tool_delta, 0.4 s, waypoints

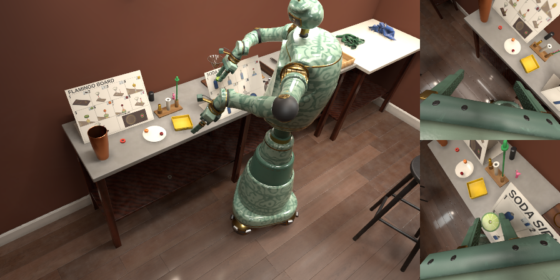R 120 1019 1569, -51 85 -11, -20 0 98, 39. L 10 963 1104, -52 83 18, 32 0 95, 110. Base. Camera 1289, 4 69 72, 100 -6 0

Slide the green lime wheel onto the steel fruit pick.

R481623440486498520461 L500501499
